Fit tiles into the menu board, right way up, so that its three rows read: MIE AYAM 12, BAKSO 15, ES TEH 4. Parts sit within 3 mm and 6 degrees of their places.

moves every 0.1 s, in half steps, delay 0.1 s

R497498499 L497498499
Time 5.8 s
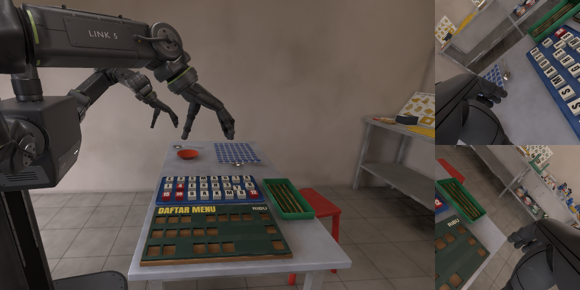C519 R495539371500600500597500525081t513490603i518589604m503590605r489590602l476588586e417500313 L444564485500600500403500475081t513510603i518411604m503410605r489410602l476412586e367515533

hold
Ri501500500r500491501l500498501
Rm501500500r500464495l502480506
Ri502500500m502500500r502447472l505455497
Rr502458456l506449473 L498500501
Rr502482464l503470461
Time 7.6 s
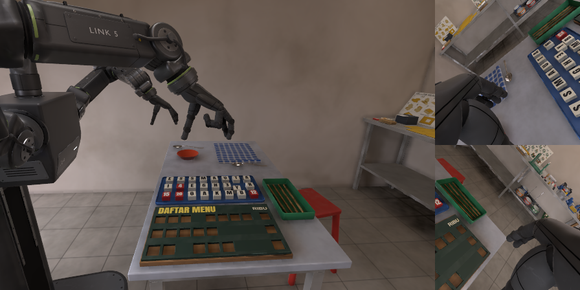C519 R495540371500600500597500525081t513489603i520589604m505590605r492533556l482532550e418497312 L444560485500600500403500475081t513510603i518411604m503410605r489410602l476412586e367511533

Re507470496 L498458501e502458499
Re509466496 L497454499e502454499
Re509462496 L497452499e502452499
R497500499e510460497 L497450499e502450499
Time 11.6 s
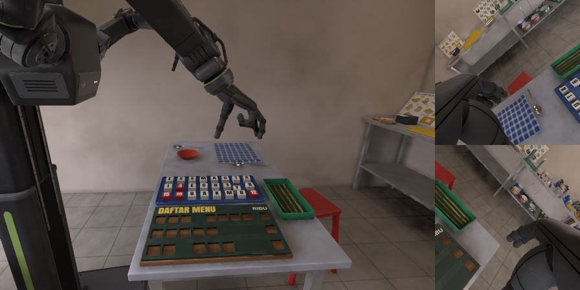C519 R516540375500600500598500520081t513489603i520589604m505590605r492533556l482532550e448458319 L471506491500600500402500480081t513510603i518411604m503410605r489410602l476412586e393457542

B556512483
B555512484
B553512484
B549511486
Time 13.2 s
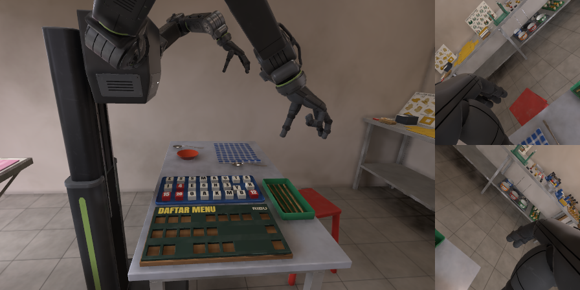C519 R553540380500600500599500511081t513489603i520589604m505590605r492533556l482532550e482458331 L519506500500600500401500489081t513510603i518411604m503410605r489410602l476412586e450457558

hold
hold
hold
hold
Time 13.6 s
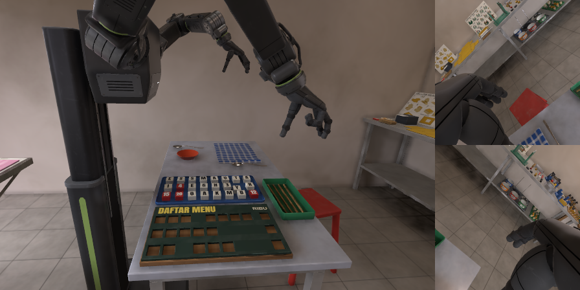C519 R553539380500600500599500511081t513489603i520589604m505590605r492533556l482532550e482458331 L519506500500600500401500489081t513510603i518411604m503410605r489410602l476412586e449457558

hold
R496500496
R490506480496500502500
R481518456492502502500
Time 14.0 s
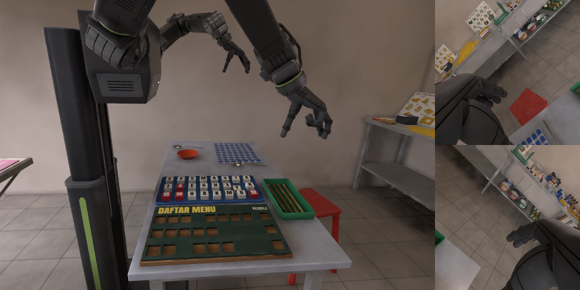C519 R553540379500600500599500511081t513489603i520589604m505590605r492533556l482532550e482458331 L519506500500600500401500489081t513510603i518411604m503410605r489410602l476412586e450457558

R469532428488502504500
R450552404484502508500
R430570390482498513500
R405594389482494518500
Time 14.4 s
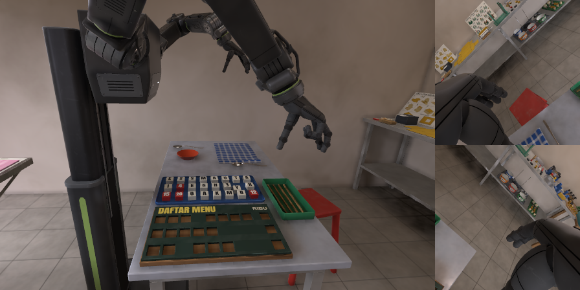C519 R548546367497600493599504510081t513489603i520589604m505590605r492533556l482532550e477462326 L519506500500600500401500489081t513510603i518411604m503410605r489410602l476412586e449457558

R381616403485488523500e423578442
R360638433487482529500e422602445
R344654479494470532500e426620454
R333662533501458533500e437642467
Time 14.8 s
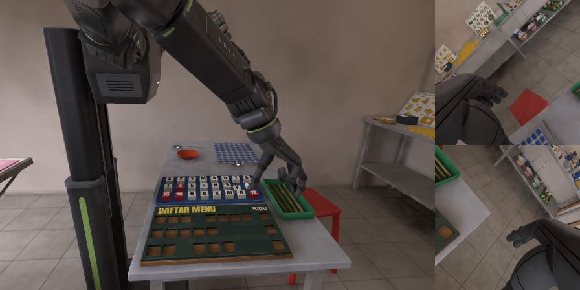C519 R528565351485598484597517516081t513489603i520589604m505590605r492533556l482532550e465474316 L519506499500600500401500489081t513510603i518411604m503410605r489410602l476412586e449457558

R330658590508444534500e443660484
R333644645517432530500e458672501
R341620688523418524500e479674521
R349588719528408515500e502666539
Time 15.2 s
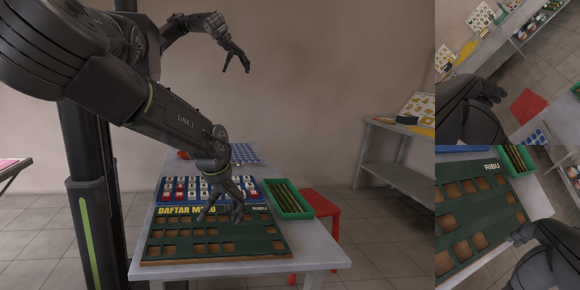C519 R500591365473595482582532546081t513489603i520589604m505590605r492533556l482532550e455498312 L519506499500600500401500489081t513510603i518411604m503410605r489410602l476412586e450457558

R358556733532402506500e521654556
R365526729534400497500e535638567
R374500709533400490500e546620575
R381482684533406486500e551598577
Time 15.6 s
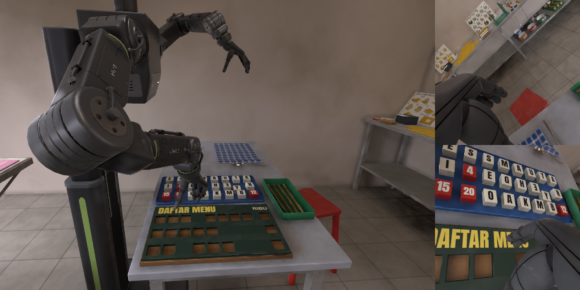C519 R477601402479597484543523587081t513489603i520589604m505590605r492533556l482532550e456525320 L519506500500600500401500489081t513510603i518411604m503410605r489410602l476412586e450457558

R393472653530414483500e552580575
R405468620527424482500e551560566
R423470587522438485500e543542557
R441476560518452487500e535528543
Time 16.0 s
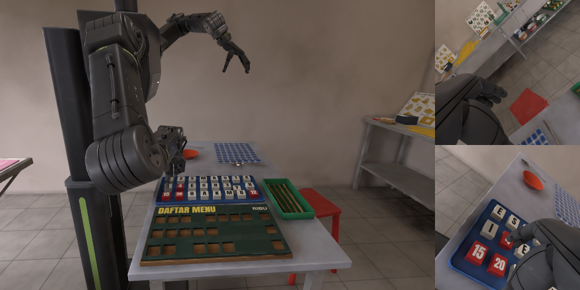C519 R460597428495600494498506600081t513489603i520589604m505590605r492533556l482532550e464540332 L519506500500600500401500489081t513510603i518411604m503410605r489410602l476412586e450457558

R462484536512470492500e525516528
R479492517
R491496504502494499500
hold
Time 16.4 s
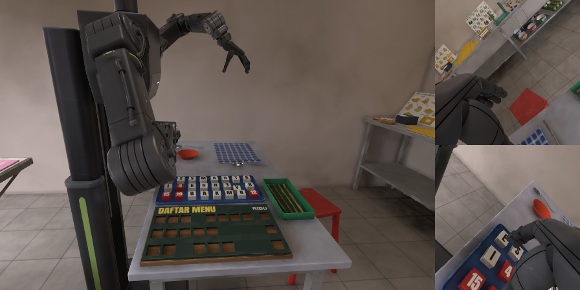C519 R454594434500600500480500598081t513489603i520589604m505590605r492533556l482532550e469544338 L519506500500600500401500489081t513510603i518411604m503410605r489410602l476412586e450457558

hold
hold
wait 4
R498532501502506499500t500505501i500492501m500495500
R501566502502512499500t500510501i500487501m500489500
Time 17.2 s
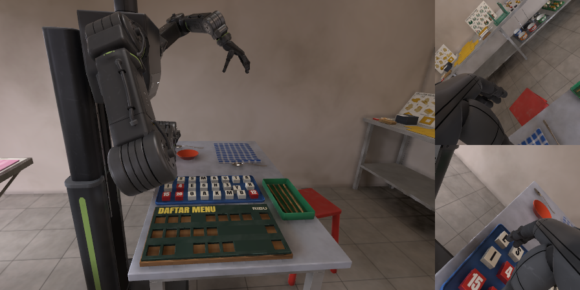C519 R454594434500600500480500598081t513489603i520589604m505590605r492533556l482532550e469544338 L519506500500600500401500489081t513510603i518411604m503410605r489410602l476412586e450457558

R501594502500516500500t500511501i500487500m500488500
R501596502500516500500t500512500i500489500m500488500
R501570502500512500500t500512500i500495500m500488500
Rt500505500i500495500m500495500
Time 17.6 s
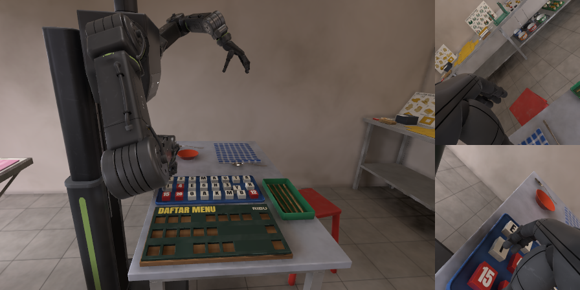C519 R454607435500600500487500599060t513502605i520573605m505576605r492533556l482532550e465547340 L519506500500600500401500489081t513510603i518411604m503410605r489410602l476412586e450457558

Rt500505500i500496500m500495500
R499502498502500499500t500510499i500495500m500496499r500500499
Rt500501500i500499500m500498500
R497500499t500507500i500496500m500496500
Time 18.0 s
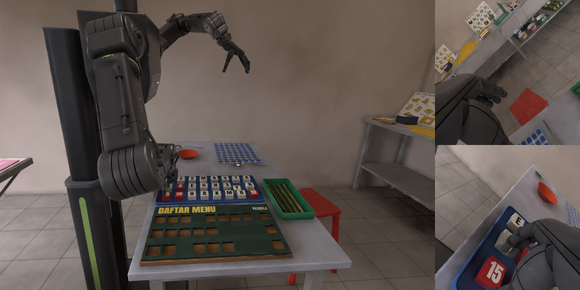C519 R455612435500600500490500600044t513511604i520567605m505568605r492533556l482532550e463548340 L519506500500600500401500489081t513510603i518411604m503410605r489410602l476412586e450457558

Rt500498500i500501500m500501500
Rt500498500m500501500
hold
hold
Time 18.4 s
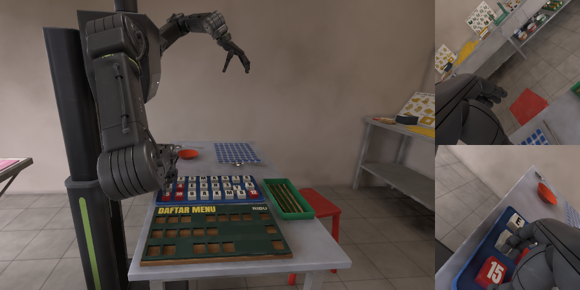C519 R454612435500600501490499600042t513513604i520567605m505567605r492533555l482532550e463548340 L519506500500600500401500489081t513510603i518411604m503410605r489410602l476412586e450457558

hold
R500510500
R500520500500502500500
R500530500
R500532500
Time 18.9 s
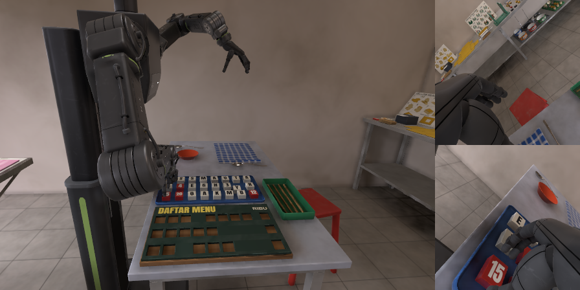C519 R455613435500600501490499600044t513511604i520568605m505568605r492533555l482532550e463548341 L519506500500600500401500489081t513510603i518411604m503410605r489410602l476412586e450457558

R499524498
R499512498
hold
hold
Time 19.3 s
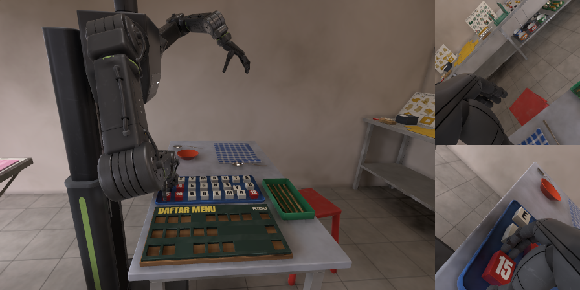C519 R455617435500600501491499600044t513511604i520568605m505568605r492533555l482532550e462549342 L519506500500600500401500489081t513510603i518411604m503410605r489410602l476412586e450457558

hold
Rt500505500i500495500m500495500
R497502499498498501500
Rt500505500i500495500m500495500
Rt500504500i500495500m500495500
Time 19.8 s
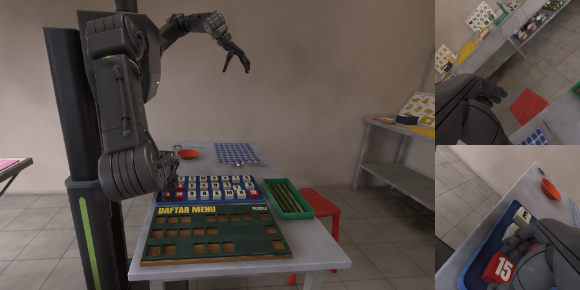C519 R455618435499600500490500600036t513515604i520563605m505563605r492533555l482532550e462549342 L519506500500600500401500489081t513510603i518411604m503410605r489410602l476412586e450457558

R499500498499500498500t500499500i500495500m500495500
R499496498t500503500i500499500m500499500
R499474498t501510498i500498499m500498499r500501499l500501499
R504452498t501517496i499496498m500496498r500500497l501500498
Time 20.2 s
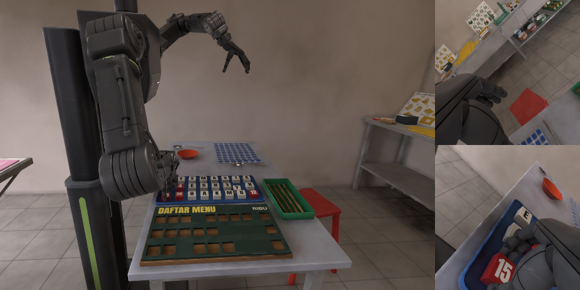C519 R455617435500600499490501600034t513515605i520561606m505561605r492533555l482533550e463549342 L519506500500600500401500489081t513510603i518411604m503410605r489410602l476412586e450457558

R523450489i499494499m500494498l501500498
R550462475t501514497i499491499m500492498r500500498l501500498
R582476458r500500498l500500498
R609482444r500500498l500500498
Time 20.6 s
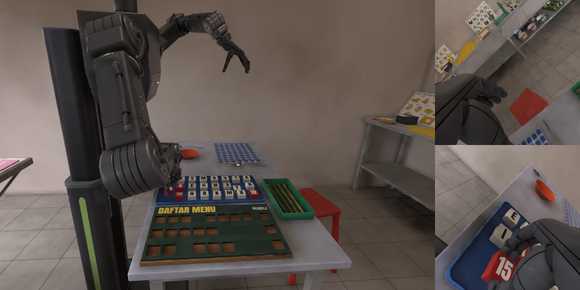C519 R460610432500600500490501600031t513518604i520562605m505562605r492534552l483533547e465546339 L519506500500600500401500489081t513510603i518411604m503410605r489410602l476412586e450457558

R623486437t501514497r500500498l500500498
R629488436500500500500
R629488436r500500498l500501498
R629490436
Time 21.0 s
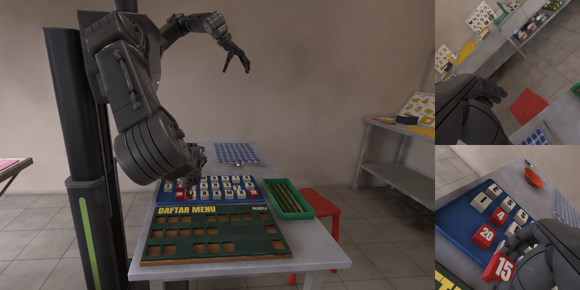C519 R480608423500600499490501599031t513517604i520561606m505561605r492533550l482533545e475535334 L519506500500600500401500489081t513510603i518411604m503410605r489410602l476412586e450457558

R629490436
R631492435r500501499l500501499
R631494435
R629496436
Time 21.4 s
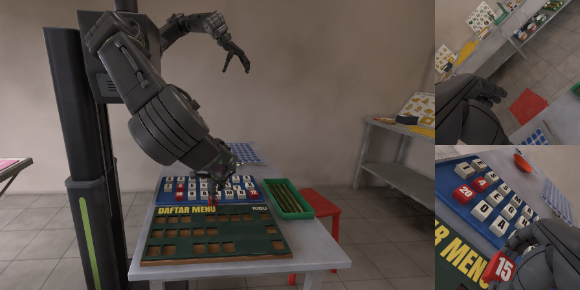C519 R502607412500600499490501599031t513517604i520561606m505561605r492534548l482534543e482525331 L519506500500600500401500489081t513510603i518411604m503410605r489410602l476412586e449457558

R629496436
R627498437r500501499
R627500437e533506531
R624502439
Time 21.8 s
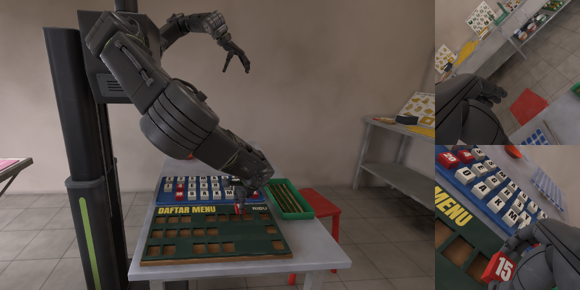C519 R523607402500600499490501600031t513517604i520561606m505561605r492535548l482535543e486523333 L519506500500600500401500489081t513510603i518411604m503410605r489410602l476412586e449457558

R613504444
R595504453r499501499
R561504470499498498500
hold
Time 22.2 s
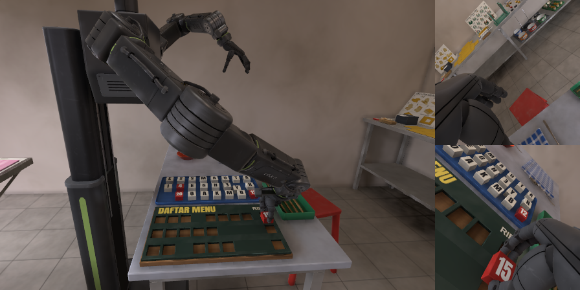C519 R542608393499600500490500600031t513517604i520561606m505561605r492536547l482535543e491525339 L519506500500600500401500489081t513510603i518411604m503410605r489410602l476412586e449457558

hold
hold
hold
hold
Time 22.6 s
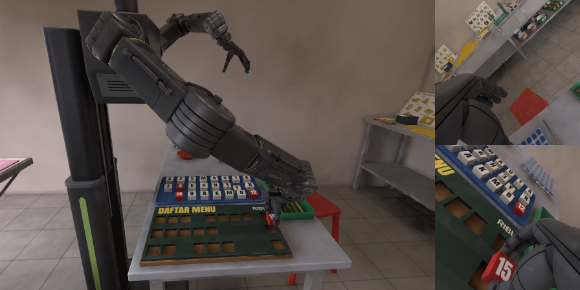C519 R544608392500600500489500599031t513517604i520561606m505561605r491536547l482535543e493526342 L519506500500600500401500489081t513510603i518411604m503410605r489410602l476412586e449457558

hold
R496512497500502500500
R495524494
R495530494
R496526496500502500500
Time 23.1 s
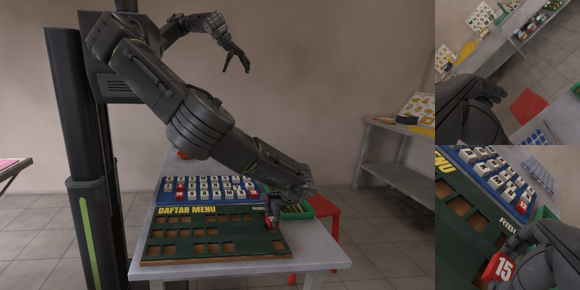C519 R544610391500600500490500599031t513517604i520561606m505561605r491536547l482535543e493527342 L519506500500600500401500489081t513510603i518411604m503410605r489410602l476412586e449457558

R496522497
R497518499
R498512501
hold
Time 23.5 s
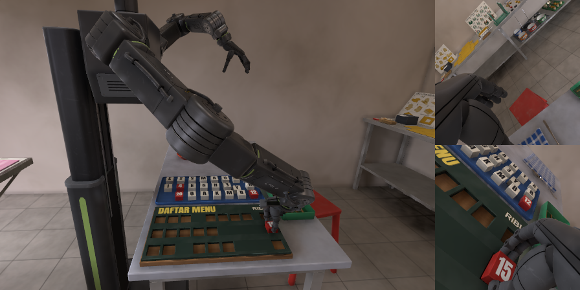C519 R544614391500600500491500600031t513517604i520561606m505561605r491536547l482535543e492529344 L519506500500600500401500489081t513510603i518411604m503410605r489410602l476412586e449457558

hold
hold
Rt501511498i500494499m499494498
Rt500504500i500498500m500498500
Rt500499500i500501500m500501500
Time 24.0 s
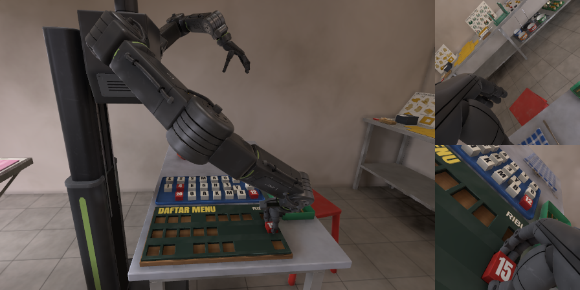C519 R544615391500600500491500600032t513517604i520561606m505561605r491536547l482535543e492530345 L519506500500600500401500489081t513510603i518411604m503410605r489410602l476412586e449457558

R497494499t500499500i500501500
R497478499t500499500i500502500m500502500
R497464504t500498500i500503500m500503500
R496462524t500496500i500505500m500505500r500499501l500500501e508476489
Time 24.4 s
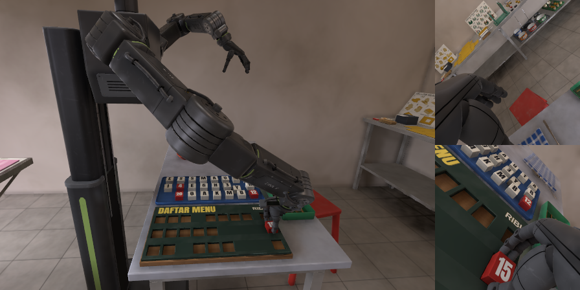C519 R544613391500600500491500600036t513515605i520563606m505563605r491536547l482535543e492529344 L519506500500600500401500489081t513510603i518411604m503410605r489410602l476412586e449457558

R494470547l501498502
R491480578500498500500r500499505l500498504
R490486601r500499504l500499503
R488490615
